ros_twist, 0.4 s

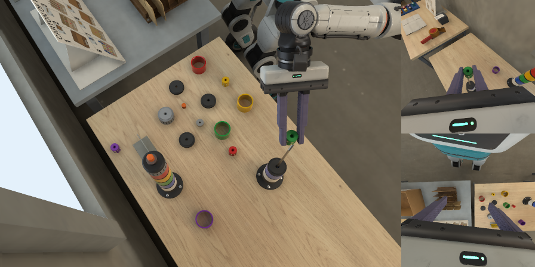R 300 53 482, 0 0 -100, 0 100 0, 128. L 376 680 401, 24 66 -71, 94 -34 0, 27. Base. Camera 632 824 1132, -10 -31 -94, -91 41 -4

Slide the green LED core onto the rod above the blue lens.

right_twist: {linear: {x: 0.000, y: 0.000, z: 0.000}, angular: {x: 0.00, y: 0.00, z: 0.00}}
right_gripper: {position: 0.128}
left_twist: {linear: {x: -0.017, y: 0.024, z: -0.001}, angular: {x: 0.01, y: -0.01, z: -0.03}}
left_gripper: {position: 0.022}
cmd_vel: {linear: {x: 0.000, y: 0.000}, angular: {z: 0.000}}
